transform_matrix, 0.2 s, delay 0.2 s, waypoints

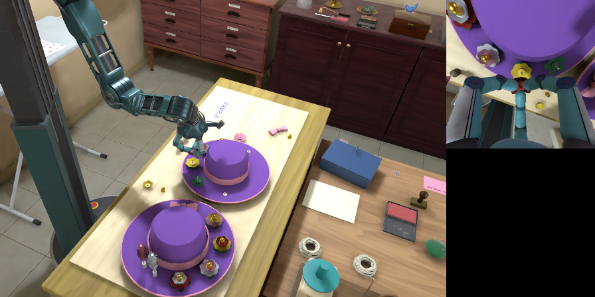R 419 -207 102, 0 0 -100, -54 -84 0, 12, tips 0 -14 136, 13 7 137, -12 7 136. Base. Camera 351 -1162 1001, 13 72 -68, 99 -13 5
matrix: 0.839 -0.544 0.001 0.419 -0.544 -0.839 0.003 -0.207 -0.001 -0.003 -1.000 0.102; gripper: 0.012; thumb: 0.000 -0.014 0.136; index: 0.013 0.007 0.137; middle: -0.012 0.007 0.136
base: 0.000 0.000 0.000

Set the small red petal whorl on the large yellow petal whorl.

matrix: 0.839 -0.544 0.002 0.419 -0.544 -0.839 0.002 -0.207 0.001 -0.003 -1.000 0.096; gripper: 0.000; thumb: 0.000 -0.011 0.134; index: 0.008 0.004 0.134; middle: -0.008 0.004 0.133
base: 0.000 0.000 -0.001
